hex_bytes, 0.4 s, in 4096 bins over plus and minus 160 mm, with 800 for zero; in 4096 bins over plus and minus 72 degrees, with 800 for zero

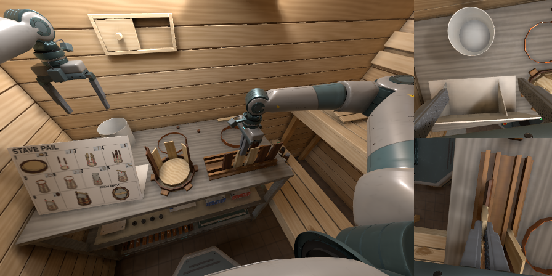R 165 498 410, 0 100 0, -24 0 97, 7. L -484 309 485, 0 100 0, 97 0 24, 128. Base. Camera 1508, 0 71 71, 100 0 0

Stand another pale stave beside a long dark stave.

8726FB65A8028036E2FFF800800800800800800000800800800
